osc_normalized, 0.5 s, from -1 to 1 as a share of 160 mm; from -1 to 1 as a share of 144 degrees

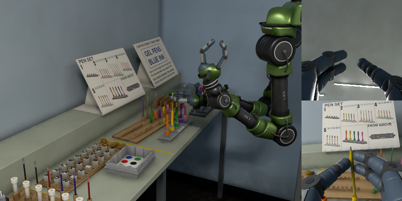R 530 197 1049, 100 -1 1, -1 -100 1, 3, tips 0 -10 146, 12 10 147, -12 10 147. L 277 387 1348, -22 2 98, 95 23 21, 16, tips 0 17 145, 12 -16 146, -12 -16 147. Base. Camera -95 1711 1545, 42 -85 -30, -90 -44 0

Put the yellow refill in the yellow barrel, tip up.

[0.003, 0.004, -0.239, -0.002, -0.001, -0.001, 1.00, 0.000, 0.000, 0.000, 0.000, 0.000, 0.000, 0.000, 0.000, 0.000, 0.000, 0.000, 0.000, 0.000, 0.000, 0.000, 0.75, 0.000, 0.000, 0.000, 0.000, 0.000, 0.000, 0.000, 0.000, 0.000, 0.000, 0.000, 0.000]
